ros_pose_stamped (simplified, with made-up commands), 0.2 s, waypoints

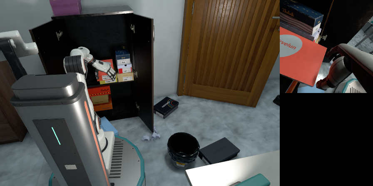R 634 -9 622, 20 7 -98, 11 -99 -4, 110, tips 21 0 177, 30 131 178, 6 132 178, -18 133 172, -39 135 152. Base. Camera -664 -324 1315, 83 2 -56, -1 -100 -5
pose: {position: {x: 0.6343, y: -0.0086, z: 0.6216}, orientation: {x: -0.993, y: -0.053, z: -0.103, w: 0.028}}
gripper: {position: 0.1100}
thumb: {thumb_x: 0.0213, thumb_y: 0.0004, thumb_z: 0.1769}
index: {index_x: 0.0296, index_y: 0.1312, index_z: 0.1780}
middle: {middle_x: 0.0056, middle_y: 0.1322, middle_z: 0.1776}
ring: {ring_x: -0.0178, ring_y: 0.1330, ring_z: 0.1724}
little: {little_x: -0.0389, little_y: 0.1348, little_z: 0.1518}
base: {forward: 0.0000, left: 0.0000, turn_left: 0.000}

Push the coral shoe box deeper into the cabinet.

pose: {position: {x: 0.6595, y: -0.0056, z: 0.6215}, orientation: {x: -0.993, y: -0.058, z: -0.103, w: 0.029}}
thumb: {thumb_x: 0.0214, thumb_y: 0.0009, thumb_z: 0.1768}
index: {index_x: 0.0296, index_y: 0.1315, index_z: 0.1781}
middle: {middle_x: 0.0056, middle_y: 0.1325, middle_z: 0.1779}
ring: {ring_x: -0.0179, ring_y: 0.1333, ring_z: 0.1725}
little: {little_x: -0.0389, little_y: 0.1338, little_z: 0.1527}
base: {forward: 0.0000, left: 0.0000, turn_left: 0.001}
